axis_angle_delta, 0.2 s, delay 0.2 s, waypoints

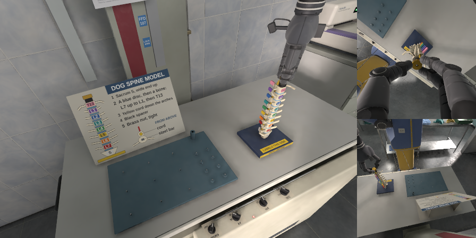R 586 -333 308, -1 0 -100, 55 -83 -1, 15, tips 0 -21 176, 15 17 176, -15 16 176. Base. Camera 264 183 616, 69 -27 -67, -44 -89 -9

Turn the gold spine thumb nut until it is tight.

position: 0.1 -0.1 0.0; rotation: -0.01 0.00 -1.00 45.8; gripper: 0.1; thumb: 0.0 0.5 -0.2; index: 0.0 -0.2 0.0; middle: 0.0 -0.2 0.0
base: 0.0 0.0 0.0
